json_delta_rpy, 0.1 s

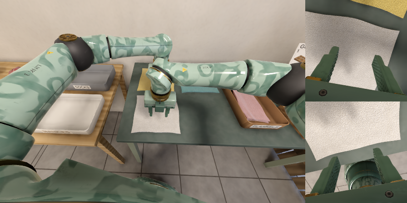R 396 57 949, -1 -1 -100, 19 -98 0, 56. L 569 91 949, 1 0 -100, 20 -98 1, 56. Base. Head 14 52. Camera 143 21 1356, 60 15 -78, 25 -97 0

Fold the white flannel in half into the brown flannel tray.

{"base": {"forward": -0.9, "left": 2.6, "turn_left": 0.0}}
